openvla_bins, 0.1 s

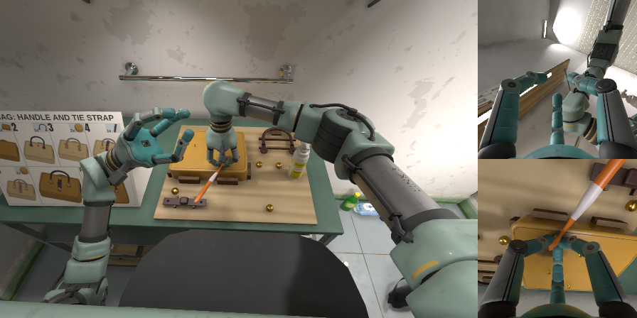R -53 9 674, -3 65 76, -91 -33 24, 6, tips 0 -16 147, 7 5 144, -7 5 144. L -110 -69 386, 84 -42 -35, 46 89 4, 38, tips 0 27 147, 23 -13 146, -23 -13 146. Base. Head 3 51. Camera 622, 0 -62 -78

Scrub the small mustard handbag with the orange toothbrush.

137 128 128 128 128 128 0 128 127 129 124 130 126 132 130 126 128 128 128 128 128 128 68 128 128 128 128 128 128 128 128 128 128 128 128 128 128
